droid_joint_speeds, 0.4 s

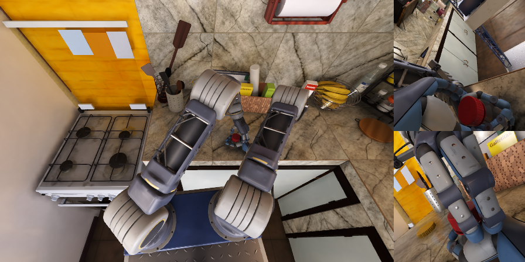R joints 37 72 -12 118 -89 -93 74, 547 -212 38, 8 98 -19, 100 -8 0, 0, tips 13 31 100, 20 41 100, 4 36 99, -9 44 99. L joints -46 55 -11 82 47 68 -139, 543 -260 85, 0 0 -100, 86 51 0, 62, tips 13 -2 104, 20 -76 105, 5 -77 106, -9 -34 56. Torso joints 680. Camera 135 -9 741, 58 -6 -81, -11 -99 0

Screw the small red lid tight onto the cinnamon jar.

[0.00, 0.01, 0.00, 0.00, 0.00, 0.00, 0.00, 1.00, 0.000, 0.000, 0.000, 0.002, 0.003, 0.002, 0.002, -0.004, -0.004, 0.000, 0.000, 0.000, 0.01, -0.35, 0.06, 0.82, 1.11, -1.08, 0.41, 0.24, 0.001, -0.006, 0.001, -0.001, 0.007, -0.001, -0.001, 0.005, -0.001, 0.000, 0.000, 0.000, 0.002]
